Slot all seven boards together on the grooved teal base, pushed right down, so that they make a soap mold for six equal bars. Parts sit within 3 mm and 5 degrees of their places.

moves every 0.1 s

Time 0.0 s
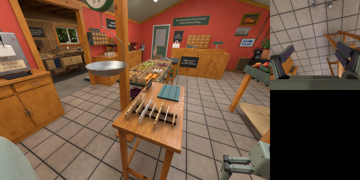C527 R581592278500600500419500558120e578550190 E536527

hold
E490506
E465521
E431541
E400558
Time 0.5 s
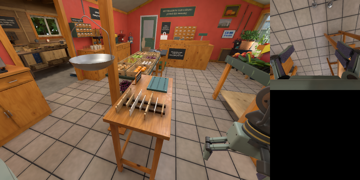C533 R572590290500600500411500545120e583547202 E527532

E385567
E391564
E417549
hold
hold
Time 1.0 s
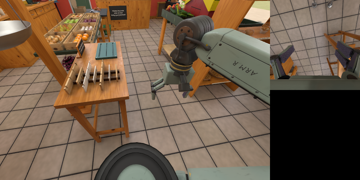C548 R536584317500600500400500501120e585541243 E501548

hold
hold
hold
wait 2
Re502504502
Re505512507
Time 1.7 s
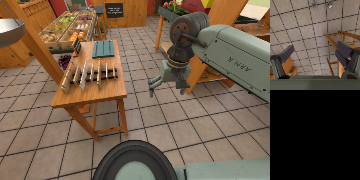C548 R535584317500600500400500499120e585541244 E500548

Re506514508
hold
hold
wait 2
B501499501
B501497503
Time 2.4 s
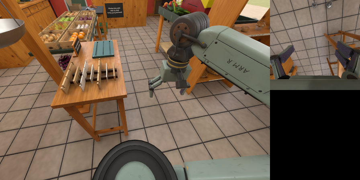C548 R535584317500600500400500499120e586545246 E500548

B502495504
B503493505
B504492506
B505490508
B505489509
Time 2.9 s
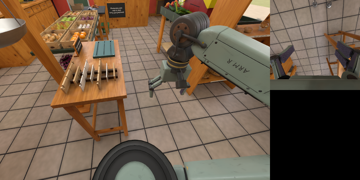C548 R535584317500600500400500499120e586545247 E500548

B506487510
B506486511
B508484513
B508482514
B509481515
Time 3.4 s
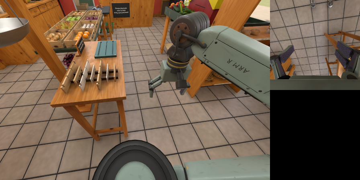C548 R535584317500600500400500499120e586545246 E500548

B509479516
B510478517
B511477519
B512476520
B513474521
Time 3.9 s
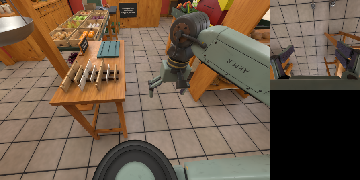C548 R535584317500600500400500499120e586545246 E500548

B513472522
B513471523
B514470524
B515469525
B516467526
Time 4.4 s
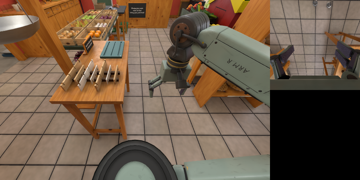C548 R535584317500600500400500499120e586545246 E500548

B517466527
B517465528
B517465528
B517463530
B518462530
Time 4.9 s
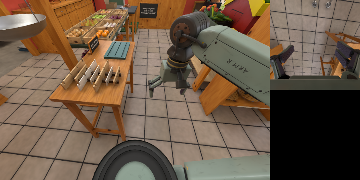C548 R535584317500600500400500499120e588545248 E500548

B519461531
B520460532
B520459533
B520458534
B521458534
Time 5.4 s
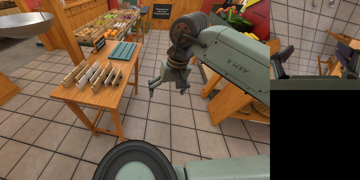C548 R535584317500600500400500499120e586545246 E500548

B521457535
B522456535
B522455536
B522454536
B522454537
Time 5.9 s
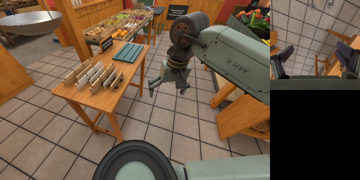C548 R535584317500600500400500499120e586545246 E500548

B523453537
B523453538
B523453538
B524452539
B524452538
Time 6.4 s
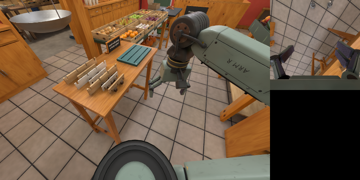C548 R535584317500600500400500499120e586545246 E500548

B524451539
B524451540
B525451540
B524451539
B524451539
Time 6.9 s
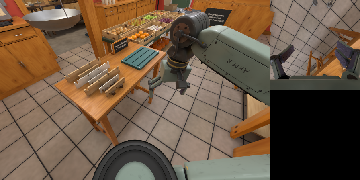C548 R535584317500600500400500499120e586545246 E500548

B524450540
B525451539
B524452539
B524451540
B524452539
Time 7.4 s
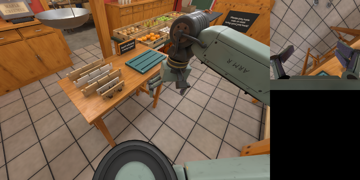C548 R535584317500600500400500499120e588545248 E500548

B525451539
B524451539
B523452538
B523452538
B523453538
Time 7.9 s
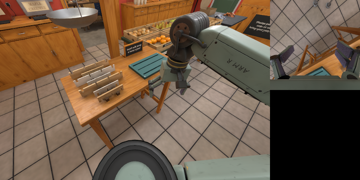C548 R535584317500600500400500499120e586545246 E500548

B524453539
B523454537
B522454536
B522454537
B522456535
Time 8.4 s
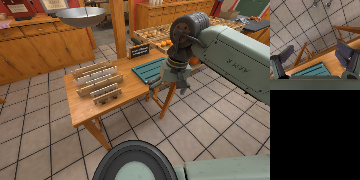C548 R535584317500600500400500499120e586545246 E500548

B522456535
B521457534
B520459533
B520459534
B519460532
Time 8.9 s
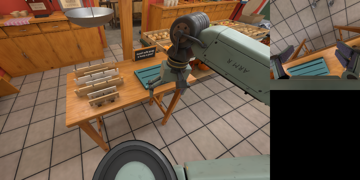C548 R535584317500600500400500499120e586545246 E500548

B519461531
B519462530
B518462531
B517464529
B517465528
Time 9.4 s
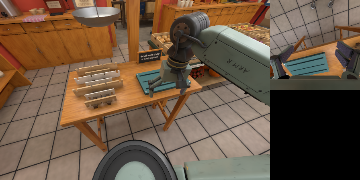C549 R535584317500600500400500499120e587545248 E500548

B516467527
B516467527
B515468525
B515469524
B514471523
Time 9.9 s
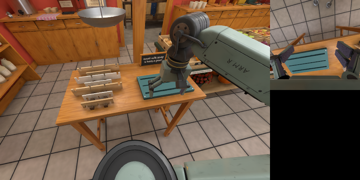C548 R535584317500600500400500499120e586545246 E500548

B513472522
B512474521
B512475521
B512476519
B511478517
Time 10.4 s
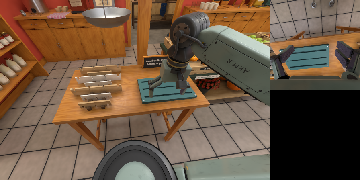C548 R535584317500600500400500499120e586545246 E500548

B509479516
B508481516
B508482515
B508484513
B507485511
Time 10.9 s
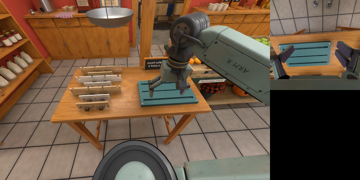C548 R535584317500600500400500499120e587545247 E500548

B506487510
B505489509
B505490508
B504491506
B503493505
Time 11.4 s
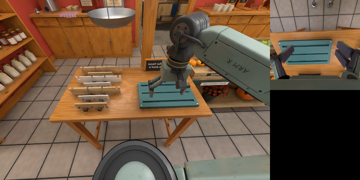C548 R535584317500600500400500499120e586545246 E500548

B502495504
B502497503
hold
hold
hold
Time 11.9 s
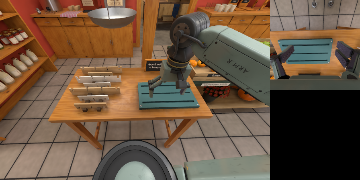C548 R535584317500600500400500499120e586545246 E500548

R494500505
R486501512500502500500
R475503522500506500500
R467504530500511500460e492493547
R462504534500516500460e488492553
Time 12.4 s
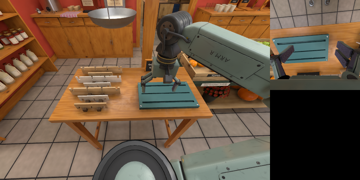C548 R526585325500600500400500508120e584541259 E500548

R462504534500519500460e485495552
R462503534501520500460e482496550
R461503534501520500460e481502552
R462504534501520500460e479503549
R462504534501521501460e476507549
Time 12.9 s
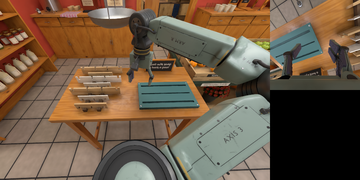C548 R506586342501600499409501541081e574540285 E500548

R462504535501521501460e474509547
R461504535501521500460
R462504534501521500465
R462503533501521500500e467506537
R463504534501520501500e466511537
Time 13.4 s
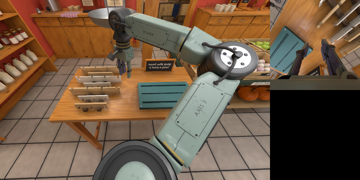C548 R489588358501600499427501568040e558541306 E500548

R462505535501520501500e463506533
R461504535501521500500
R461503534501521500500
R462504534501521500500
R463504534501521500500
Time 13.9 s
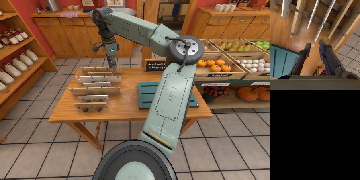C548 R467590377500600499459501591028e536542321 E500548

R462504534501521500500
R462504535501521500500
R461507536501518500500
R460509537501516500500
R465515531501510500500
